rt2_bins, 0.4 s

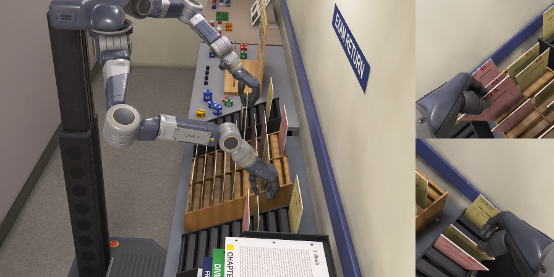R 555 -383 1056, 0 0 -100, 99 11 0, 14, tips 15 32 125, 22 61 126, 5 61 125, -12 62 122, -27 64 109. L 517 112 1096, 0 -11 -99, -98 18 -2, 0, tips 15 -39 125, 21 -53 126, 4 -53 124, -12 -49 122, -28 -50 109. Base. Camera 422 -1627 2014, -3 85 -53, 100 5 3

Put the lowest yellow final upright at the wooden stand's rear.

0 127 127 125 128 128 128 218 128 128 128 128 128 128 128 128 128 128 128 128 128 128 128 128 127 127 128 128 128 255 128 128 128 128 128 128 128 128 128 128 128 128 128 128 128 128 128 128
